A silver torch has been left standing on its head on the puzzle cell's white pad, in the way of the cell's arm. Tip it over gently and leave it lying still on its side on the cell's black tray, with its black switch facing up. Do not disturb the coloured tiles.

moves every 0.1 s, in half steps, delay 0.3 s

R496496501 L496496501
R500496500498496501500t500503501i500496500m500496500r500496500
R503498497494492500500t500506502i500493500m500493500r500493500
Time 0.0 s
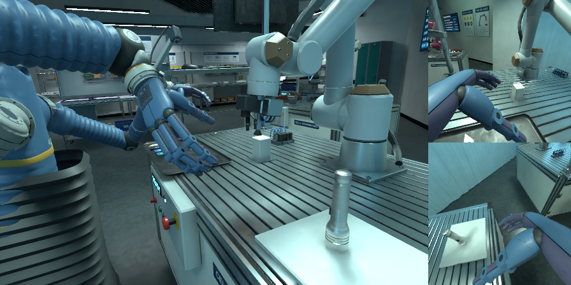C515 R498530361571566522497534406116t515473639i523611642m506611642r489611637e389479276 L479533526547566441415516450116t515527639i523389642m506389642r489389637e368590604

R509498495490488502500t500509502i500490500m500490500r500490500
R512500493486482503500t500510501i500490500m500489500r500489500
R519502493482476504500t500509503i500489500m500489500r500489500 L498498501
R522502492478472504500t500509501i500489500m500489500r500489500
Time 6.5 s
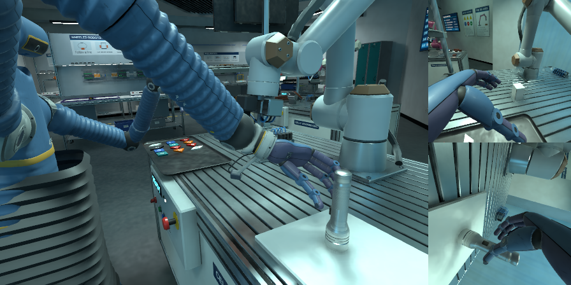C515 R557565363546555430584500555048t515510644i523574642m506573642r490575637e442455322 L479533526547566441415516450116t515527639i523389642m506389642r489389637e369590604

R502500493t500504500i500496499
Rt500493499i501502501
hold
Rt500499499i500500501m500498500r500498500
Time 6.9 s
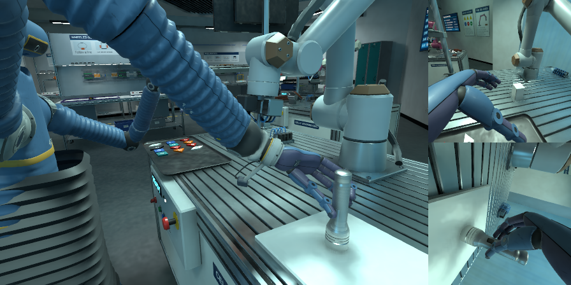C515 R560568359544555429585500553035t515519645i522568642m506569642r490570637e445457322 L479533526547566441415516450116t515527639i523389642m506389642r489389637e368590604

R498496501t500503499i500496500m500495500r500495500
Rt500504500i500495500r500495500
Rt500505500i500495500m500495500r500495500
Rt500505500i500495500m500501500r500495500
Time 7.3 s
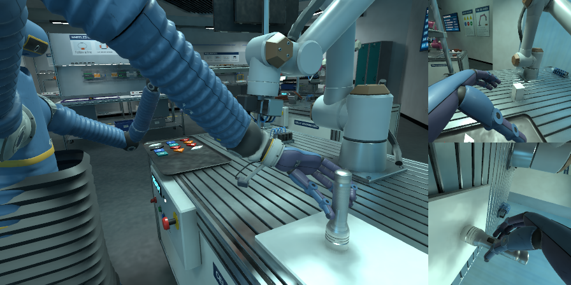C515 R560568359545555429585500553037t515515644i523568642m506568642r490569637e445458321 L479533526547566441415516450116t515527639i523389642m506389642r489389637e368590604

Rt500501500i500499500m500499500r500495500
Rt500515500i499493497m500495498
Rt501531498i498484493m500491496r500496498
Rt502544495i497479491m500489495r500494498
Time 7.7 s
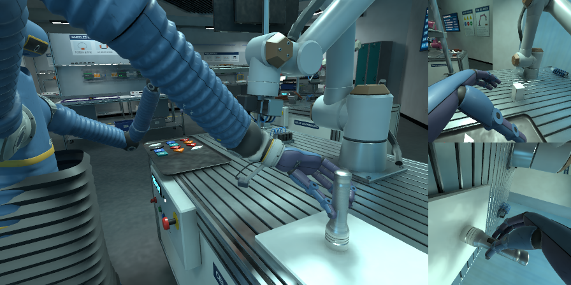C515 R560568359545555429585500553029t515520644i523564643m506565642r490562638e445458321 L479533526547566441415516450116t515527639i523389642m506389642r489389637e368590604

hold
Rt503543494i497478492m500487495r500494498
Rr500493497
hold
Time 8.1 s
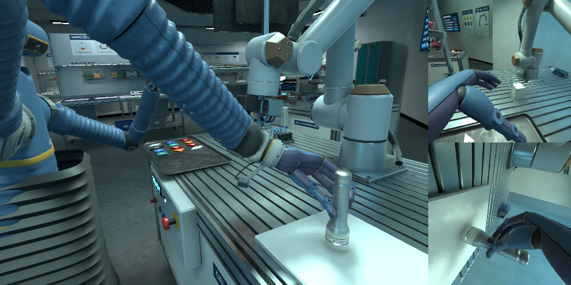C515 R560568359545555429585500553025t515524645i523562642m506564642r489561638e445458321 L479533526547566441415516450116t515527639i523389642m506389642r489389637e368590604

hold
R494482502502500499500
R490470502506498500500
R481462501512496498500
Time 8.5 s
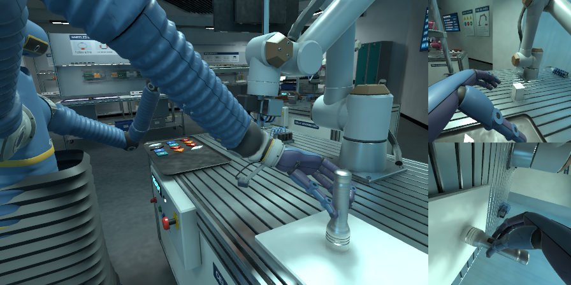C515 R560568359545555429585500553024t515524645i523562642m506564642r489561637e445458321 L479533526547566441415516450116t515527639i523389642m506389642r489389637e368590604

R472462500519494495500
R460464502530492495500
R448466505535490495500
R440470512535486497500
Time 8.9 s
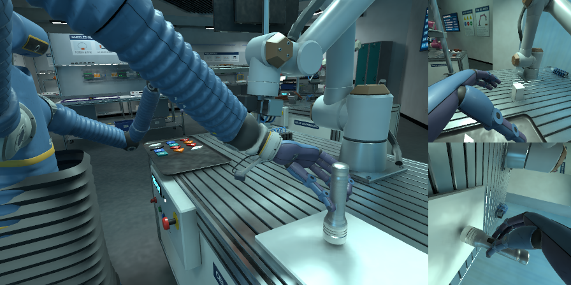C515 R558563360546559434584496554024t515524645i523562642m506564642r489561637e440457318 L479533526547566441415516450116t515527639i523389642m506389642r489389637e368590604

R435474520536486499500
R431480528535486502500
R430486535534484504500
R429490540533484507500
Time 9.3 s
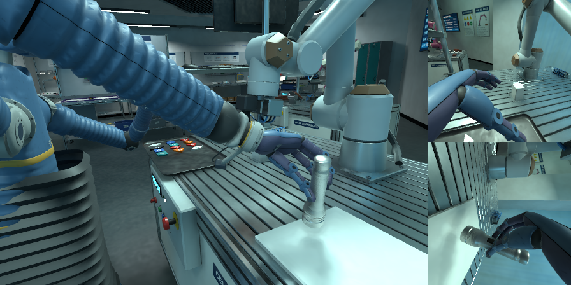C515 R547558362553571454579479558024t515524645i523562642m506564642r489561637e425463299 L479533525547566441415516450116t515527639i523389642m506389642r489389637e368590604

R430492546533484509500
R429496555531484510500e465552460
R429500561530486512500e475572456
R434502568527486515500e491558471
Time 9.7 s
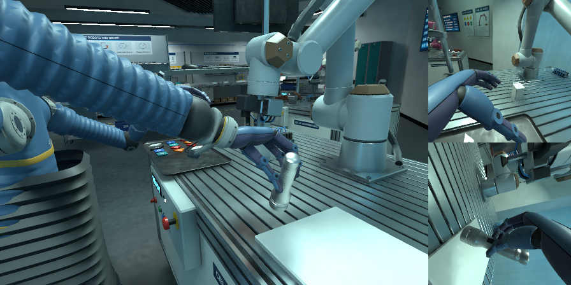C515 R533557371554581479573467560024t515524645i523562642m506564642r489561637e411470288 L479533526547566441415516450116t515527639i523389642m506389642r489389637e368590604

R437504575525486516500e505532490
R439504581523486517500e514518497
R440504585522486518500
R445504587520488518500
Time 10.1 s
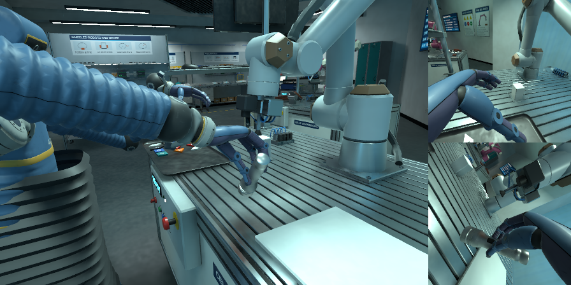C515 R519558386547588502570461560024t515524645i523562642m506564642r489561637e404481280 L479533525547566441415516450116t515527639i523389642m506389642r489389637e368590604

R448506588520490520500e547526510
R451506591519490521500e557534515
R454504592516492520500e563548513
R461504579515494516500e558556512
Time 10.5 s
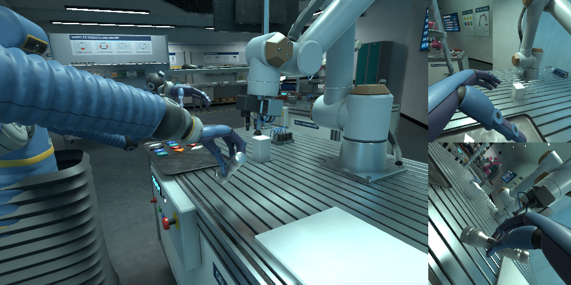C515 R507561405535592520569461561024t515524645i523562642m506564642r489561637e408485280 L479533526547566441415516450116t515527639i523389642m506389642r489389637e368590604

R470502563511496513500
R476500554509496512500e544534513
R476500554508496510500e544502526
R476502556508496510500e546468538
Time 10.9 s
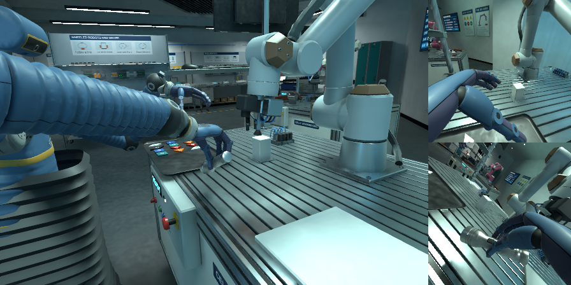C515 R498563423521593531571463560024t515524645i523562642m506564642r489561637e419493282 L479533526547566441415516450116t515527639i523389642m506389642r489389637e368590604

R475500559509496512500e547448546
R475500559509498512500e548446553
R474504567509498514500e556456558
R472504579510498515500e565470565
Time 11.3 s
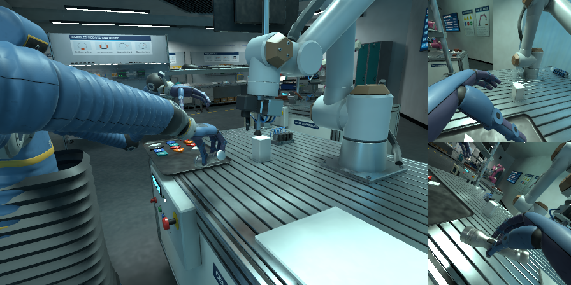C515 R493564434513592536573466560024t515524645i523562642m506564642r489561637e428493287 L479533526547566441415516450116t515527639i523389642m506389642r489389637e368590604

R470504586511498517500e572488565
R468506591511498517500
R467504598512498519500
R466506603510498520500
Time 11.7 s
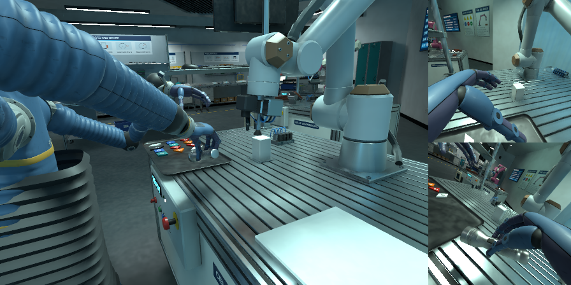C515 R488565450503591542575470559024t515524645i523562642m506564642r489561637e439483299 L479533526547566441415516450116t515527639i523389642m506389642r489389637e368590604

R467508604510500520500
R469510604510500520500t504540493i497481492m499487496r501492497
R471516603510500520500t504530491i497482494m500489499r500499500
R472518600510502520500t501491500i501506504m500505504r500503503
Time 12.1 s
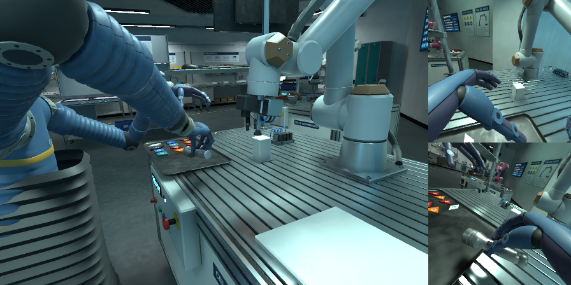C515 R481567471490587548578477558000t515543644i522551638m506556639r489558636e455482315 L479533526547566441415516450116t515527639i523389642m506389642r489389637e368590604

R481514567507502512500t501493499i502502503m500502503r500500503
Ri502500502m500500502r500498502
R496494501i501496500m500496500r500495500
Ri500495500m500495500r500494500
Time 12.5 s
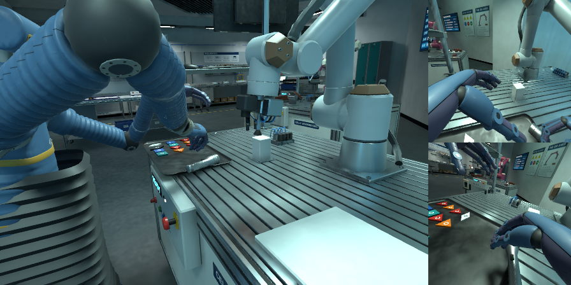C515 R474571492478582553581485557000t515542644i522553641m506554641r489557637e470485335 L479533526547566441415516450116t515527639i523389642m506389642r489389637e368590604

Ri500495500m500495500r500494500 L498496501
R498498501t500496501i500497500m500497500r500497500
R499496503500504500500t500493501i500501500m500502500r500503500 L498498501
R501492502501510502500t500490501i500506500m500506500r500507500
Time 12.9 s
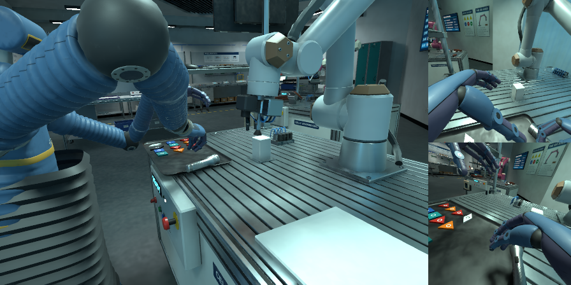C515 R474571493478581554581485556000t515539643i523551642m506551642r489551638e472486337 L478533526547566441415516450116t515527639i523389642m506389642r489389637e368590604

R503490501500516504500t500489501i500510500m500510500r500510500
R505488502500522504500t500489501i500511500m500511500r500511500
R507486502500528506500t500489500i500511500m500511500r500511500 L496496501
R506486500501534508500t500488500i500511500m500511500r500511500
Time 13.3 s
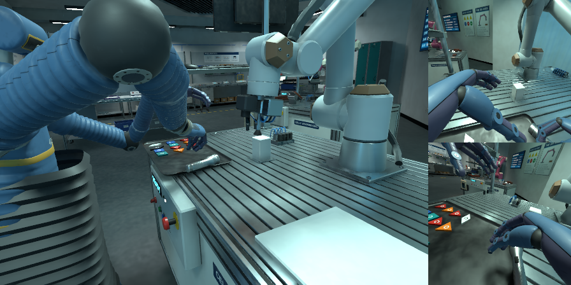C515 R474571494479581555584486552008t515530644i523553643m506553642r489554638e472487338 L479533526547566441415516450116t515527639i523389642m506389642r489389637e368590604

R507486497501536508500t500488499i500511500m500511500r500511500
R507486495501536508500t500488499i500511500m500511500r500511500
R505486492501536508500t500489499i500511500m500511500r500511500
R504484488501536508500t500489499i500511500m500511500r500511500
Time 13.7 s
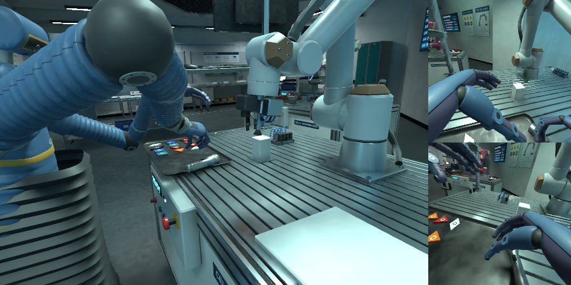C515 R476569494487580559594490533036t515516645i523567642m506567642r489568638e473488339 L479533526547566441415516450116t515527639i523389642m506389642r489389637e368590604

R505486485499538509500t500489498i500511500m500511500r500511500e509496518
R504486483499538509500
R503488480499536509500t500495499
R502488476501536508500
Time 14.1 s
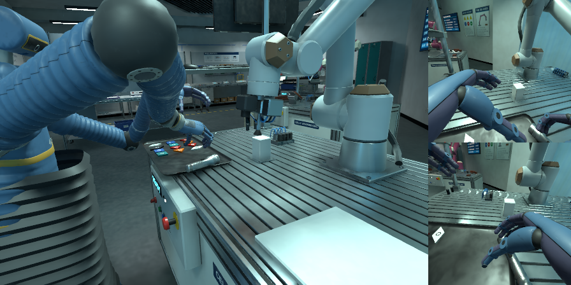C515 R479566492498578562600496508064t515502643i523581643m506581642r489582638e474487342 L478533526547566441415516450116t515527639i523389642m506389642r489389637e368590604

R500490472499536509500
R501490468500536511500 L497496499
R499492464500536511500e501496504
R498494462500536511500e502502506
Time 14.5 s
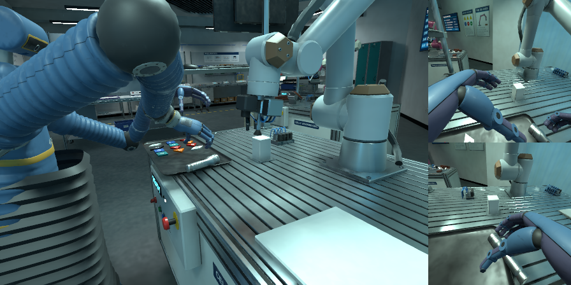C515 R480564487509578561598503481076t515496642i523587643m506587642r489587638e475485345 L478533526547566441415516450116t515527639i523389642m506389642r489389637e368590604

R498498460498534511500
R497500458497532510500
R496504461497530510500
R495508465497526510500
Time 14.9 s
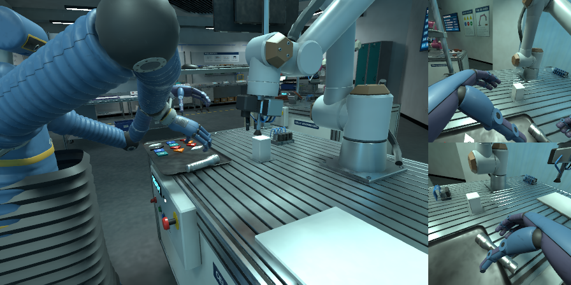C515 R481564479519579558589511456076t515496642i523587643m506587642r489587638e474483345 L478533526547566441415516450116t515527639i523389642m506389642r489389637e368590604

R496510474497520508500
R496508478498514505500e503510503
R495506487497510503500e507510502
hold
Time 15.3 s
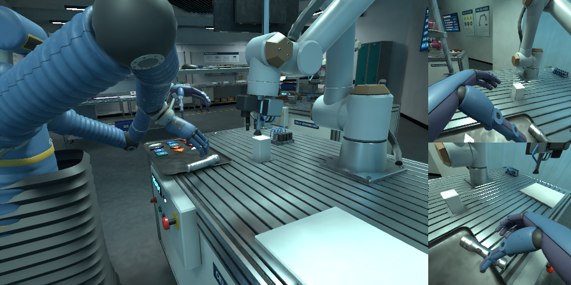C515 R481565471524582552577516439076t515496642i523587643m506587642r489587638e474482345 L478533526547566441415516450116t515527639i523389642m506389642r489389637e368590604

hold
hold
R501508508499500498500t500502500i500498500m500498500r500498500
R503522518497500497500t500504501i499498500m500499500r500495500
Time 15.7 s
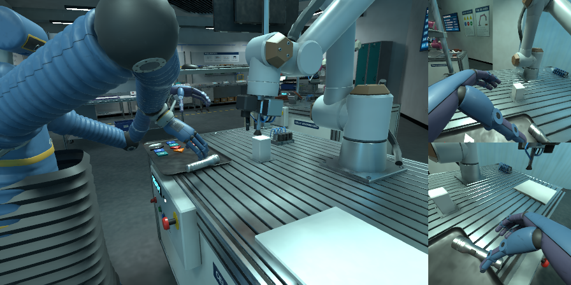C515 R481567468525583550573517434076t515496642i523587643m506587642r489587638e474483345 L479533526547566441415516450116t515527639i523389642m506389642r489389637e368590604

R503534531491502493500t500516503i499490499m500495499r500494500
R502540538485502489500t500502501i500498500m500497500r500498500
R504542539484502485500t500502500i500496500m500495500r500497500e533504605
R506540534484502485500t500500499i500496500m500493500r500495500e530514596 L496496501
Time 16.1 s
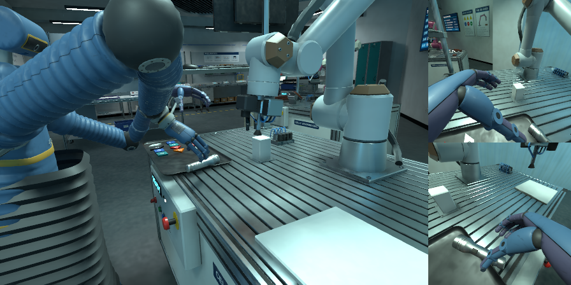C515 R482570471527583548574515434072t515499643i523585643m506586642r489584638e476483348 L478533526547566441415516450116t515527639i523389642m506389642r489389637e368590604

R509538524489502489500t500507500i500491500m500490500r500491500e521514573
R510532515493500494500t500510501i500490500m500489500r500489500e514516548 L497496499
R508522510t500509501i500495499m500498499r500494500
R507514506t500522501i499488497m500494498r500496500
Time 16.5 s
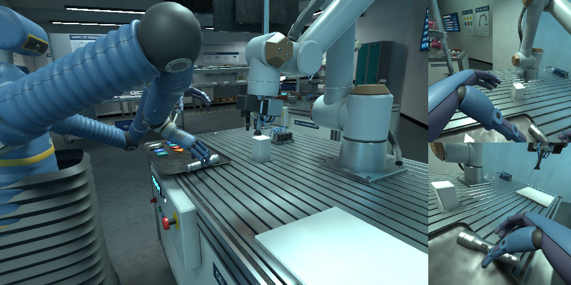C515 R484580478535585538573500432059t515504643i523578642m506578642r489579638e482483368 L478533526547566441415516450116t515527639i523389642m506389642r489389637e368590604

R501506504t500501500i500498500m500498500
Rt500507501i500497500r500496500
Rt499491499i501503501r500499500
Rt500500499r500498500
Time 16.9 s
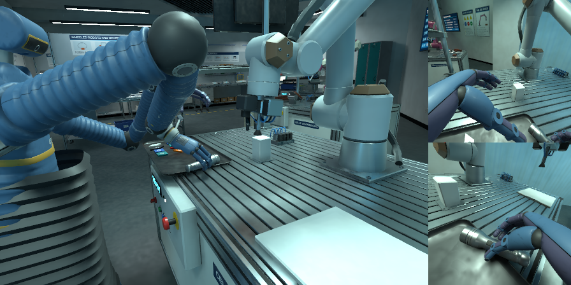C515 R486585480537585537573498432032t515521645i522566641m506570641r489571638e484485375 L478533526547566441415516450116t515527639i523389642m506389642r489389637e368590604

Rt500502499m500496500r500496500
Rt500505500r500494500
Rt500505500m500496500r500494500
Rt500506501i499497500m500499500r500499500
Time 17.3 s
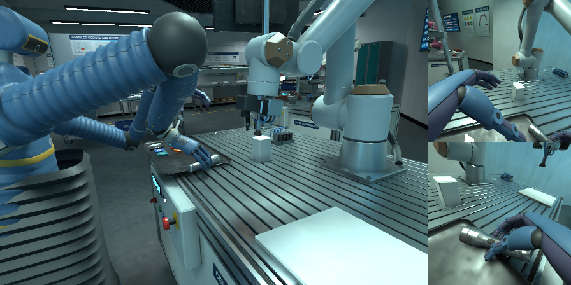C515 R486585480537585537573498432037t515517644i523569642m506569642r489568638e484486375 L478533526547566441415516450116t515527639i523389642m506389642r489389637e368590604

Rt501523499i498489497m500495498r500499499
Rt502538496i498482494m500491496
Rt502541494i498480493m500488495r500494498
R499498498t502540493i498477492m500484494r500491497
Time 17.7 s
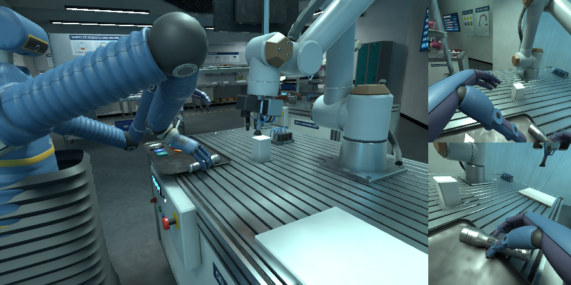C515 R486585480537585537573498432029t515522645i523568642m506566642r489564638e484485375 L478533526547566441415516450116t515527639i523389642m506389642r489389637e368590604

hold
Rt503539493
Rr501492497
hold
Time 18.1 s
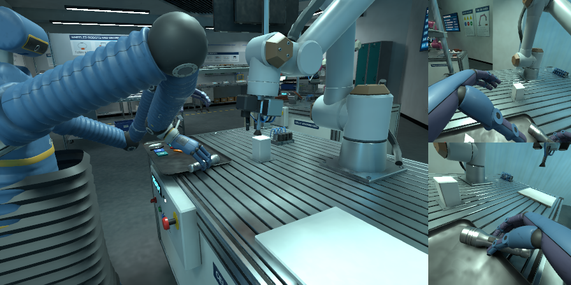C515 R486585480537585537573498432025t515527645i523567642m506567642r489564638e484485375 L478533526547566441415516450116t515527639i523389642m506389642r489389637e368590604

hold
R500484500
R501468502502496499500
R500456506507490497500
R501454508514484497500e489496455
R501460515518476496500e490506446
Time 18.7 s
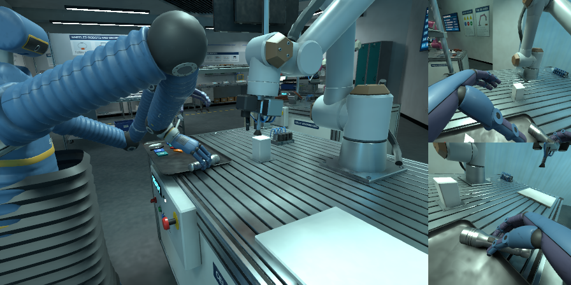C515 R486583480536585537574498432024t515527645i523566642m506566642r489563638e484485375 L479533526547566441415516450116t515527639i523389642m506389642r489389637e368590604

R502466523519472495500e493514447
R499474530519468493500
R496482534516466492500
R491488538514466492500
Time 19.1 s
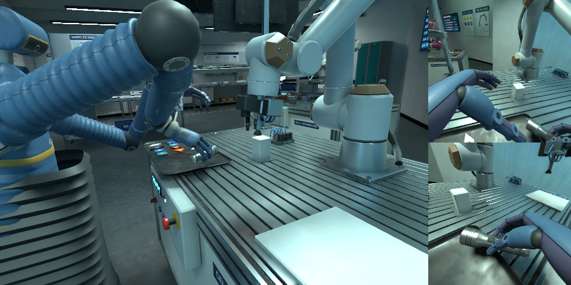C515 R486575484533580550582502443024t515527645i523566642m506566642r489563638e481483366 L478533526547566441415516450116t515527639i523389642m506389642r489389637e368590604

R488490541512466491500
R483490547507464491500e505520496
R479490551505464490500e507512506
R476494554499466492500e507502525
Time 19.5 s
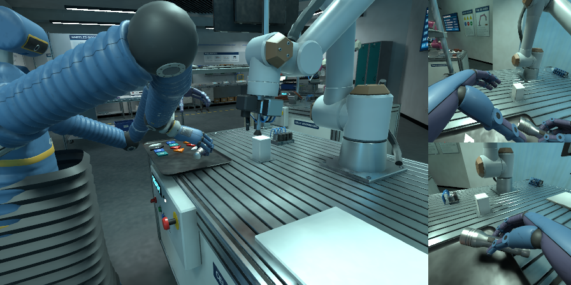C515 R485572492523573564593503464024t515527645i523566642m506566642r489563638e480485359 L479533526547566441415516450116t515527639i523389642m506389642r489389637e368590604

R474502557495466491500
R479520551492470495500
R484536538490478495500
R490544523493488498500
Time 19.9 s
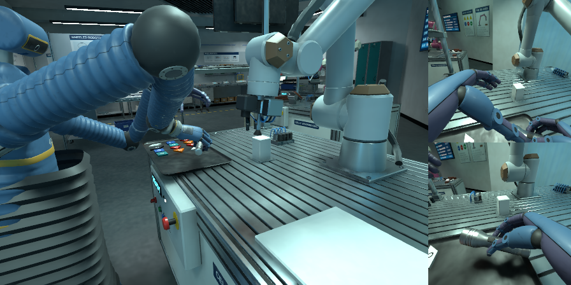C515 R480572503510572569599497488024t515527645i523566642m506566642r489563638e481486360 L479533526547566441415516450116t515527639i523389642m506389642r489389637e368590604

R493542511497494499500
R499532503
R499522498
R497508499
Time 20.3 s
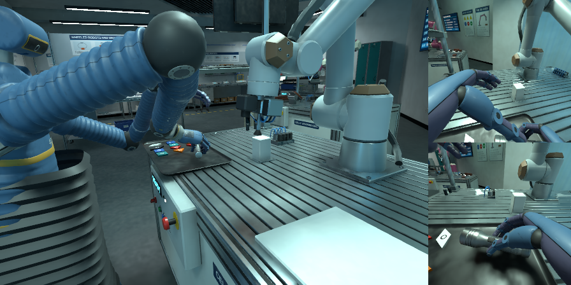C515 R477580510503575566600494502024t515527645i523566642m506566642r489563638e483486369 L479533526547566441415516450116t515527639i523389642m506389642r489389637e368590604

R497502499
hold
hold
hold
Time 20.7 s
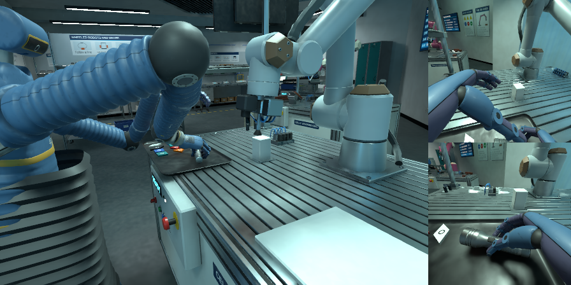C515 R477585510503575566600494503024t515527645i523566642m506566642r489563638e485490371 L478533526547566441415516450116t515527639i523389642m506389642r489389637e368590604

hold
hold
hold
R499496498
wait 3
R497498499t504540493i497479492m499484493r501493498
R497502499
R497506499502498499500
R499508498e504524500
R499508498
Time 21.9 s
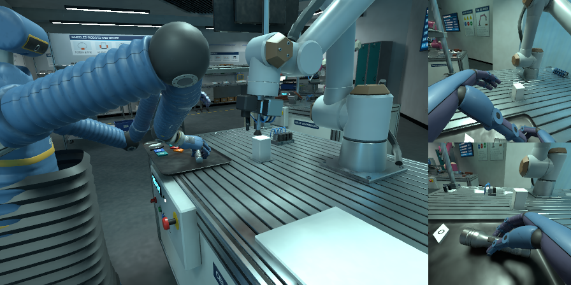C515 R477585510503575566600494503024t515527645i523566642m506566642r489563638e485490371 L478533526547566441415516450116t515527639i523389642m506389642r489389637e368590604

R497494499
R497494499t501539493i498478492r499496499
hold
Rt501539494r500494499
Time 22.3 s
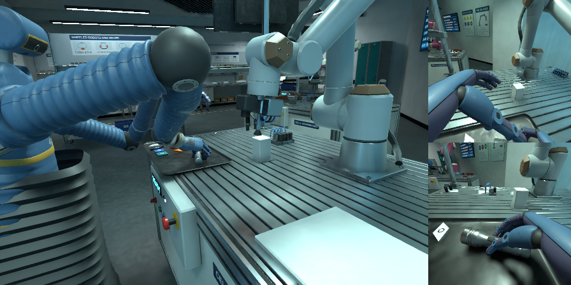C515 R477586510503575566600493504024t517527645i523567642m505566642r490562637e485493371 L478533526547566441415516450116t515527639i523389642m506389642r489389637e368590604

hold
hold
Rt500522498i499487496m500491496r500497499
Rt500502500i500499500m500499500r500500499
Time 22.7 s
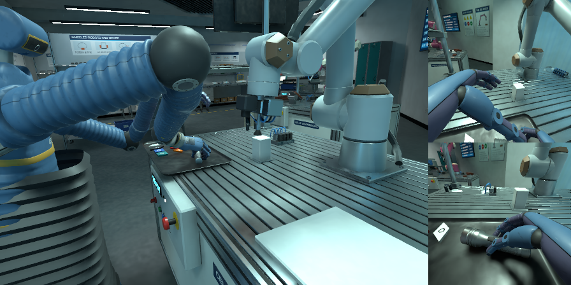C515 R477586510502575566600494504024t516527644i523567642m505566642r489562638e485492371 L479533526547566441415516450116t515527639i523389642m506389642r489389637e368590604

Rt500500499i500501500m500501500r500501500
R499498498t501500500r500501500
Rt500501500i500501500m500501500r500502500
Rt500501500i500501500m500501500r500502500
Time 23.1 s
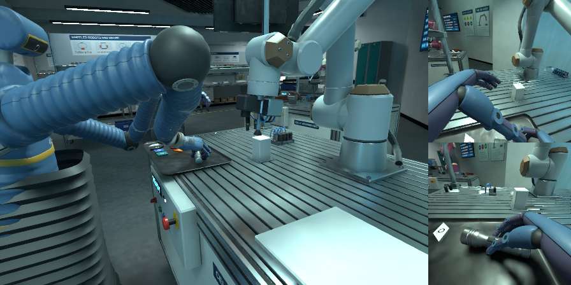C515 R477586510502575566600494504026t516526645i523567642m505567642r489562638e485492371 L478533526547566441415516450116t515527639i523389642m506389642r489389637e368590604

Rt500497500i500505500m500504500r500506500
Rt499490500i500507500m500507500r500508500
Rt498487500i500505500m501505500r500508500
Rt499492500i500501500m501501500r500506500
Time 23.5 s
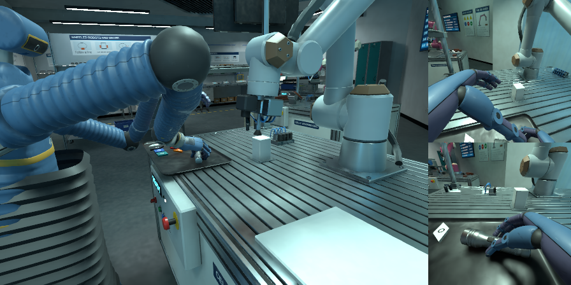C515 R477586510502575566600494504030t517524645i523569642m505569643r490564637e485492370 L478533526547566441415516450116t515527639i523389642m506389642r489389637e368590604

R497492499t499496500i500501500m500500499r500505500
R497484493t500495499i500504499m500504499r500504500
R499472485t500494499i500505500m500506500r500503500
R498460477t500493499i500506500m500506500r500503500
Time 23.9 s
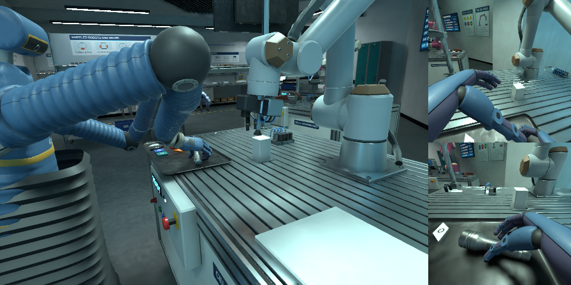C515 R477586510502575566600494504047t515513645i523575642m506574643r490572637e485492370 L479533526547566441415516450116t515527639i523389642m506389642r489389637e368590604

R496448474i500503500
R498434471t500495499i500504500m500504500r500505500
R498426471i500503500m500504500
R498422473t500495499i500505500m500505500r500506500
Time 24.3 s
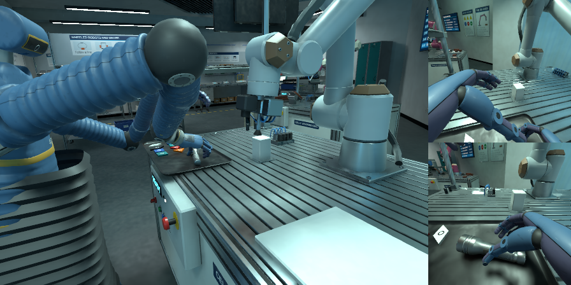C515 R477581507502575566600494503058t515507644i523580642m506579642r490577637e483489366 L479533526547566441415516450116t515527639i523389642m506389642r489389637e368590604

R498426477m500503500r500503500
R496434484t500494499i500505500m500504500r500505500
R498444488i500503500r500503500
R499454492t500494499i500505500m500505500r500505500e486486480
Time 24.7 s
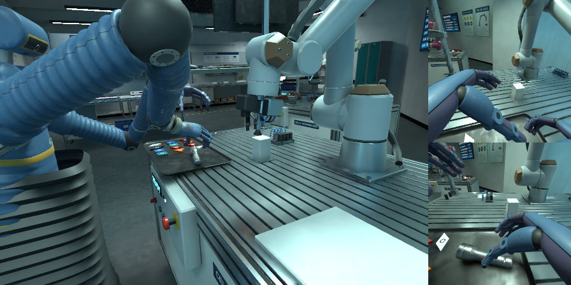C515 R477567501502575566600494503066t515503643i523584642m506584642r489582637e477479357 L478533526547566441415516450116t515527639i523389642m506389642r489389637e368590604

R498468494i500502500m500503500r500504500e492494486
Rm500501500
Ri500498500m500499500
R498496501
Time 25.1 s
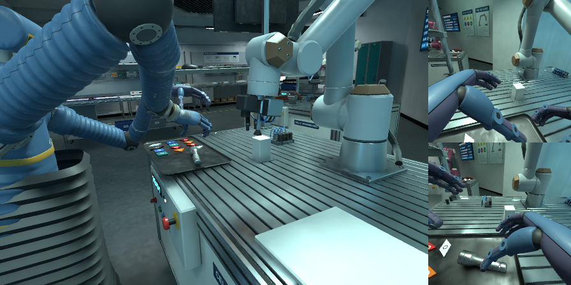C515 R477556499502575566600494503077t515497642i523589642m506588642r489587637e472473351 L478533526547566441415516450116t515527639i523389642m506389642r489389637e368590604

R498496501
hold
hold
hold
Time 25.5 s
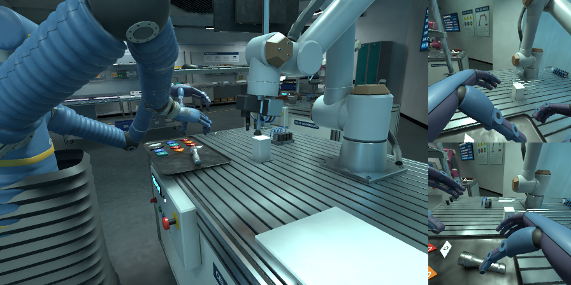C515 R477554498502575566600494504080t515494642i523589642m506589642r489590637e471472350 L479533526547566441415516450116t515527639i523389642m506389642r489389637e368590604

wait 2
R494506502499500496500t500502500i500497500m500497500r500497500 L489496506
R491516504495498491500t500506501i500495500m500493500r500495500 L479496512
R488528507490496485500t500509501i500495500m500495500r500495500 L467498521
R486536508488496479500t500505501i500495500m500495500r500495500 L459498526
R482544509484496476500t500504501i500495500m500495500r500495500 L448498532
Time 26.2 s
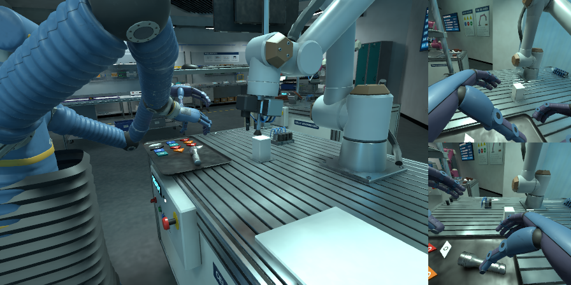C515 R477555498503575566600493504079t515494642i523588642m506589642r489589637e472472350 L478533526547566441415516450116t515527639i523389642m506389642r489389637e368590604

R481548507484494474500t500503501i500498500m500499500r500495500 L441496537
R481544507484494476500t500512502i499495499m500498499r500497500e523514566 L443496536
R485538506488496479500t500499500i500499500m500499500e526532552 L449498530
R489530504491496482500t500506501i500494500m500496500e525540538 L460498524
